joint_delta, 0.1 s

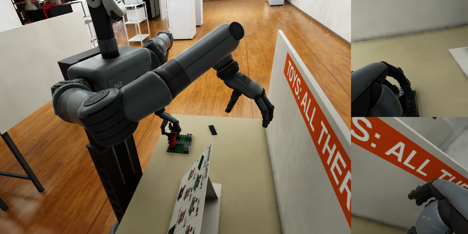R joints 94 42 -63 95 -113 91 -110, 537 50 1238, 0 0 -100, 100 0 0, 96, tips 17 -13 122, 29 106 123, 6 107 125, -18 107 121. L joints -60 82 -48 128 -81 -50 173, 99 227 873, 17 -42 -89, -84 -54 9, 14, tips 16 -25 108, 26 -66 110, 6 -44 64, -13 -42 57. Torso joints 764. Base. Camera 675 -517 1606, -49 68 -55, 84 53 -9

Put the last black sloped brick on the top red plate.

R500501500501500500501500 L509494490498508496483486t503485494i499516491m500500500r500500500 B500500500
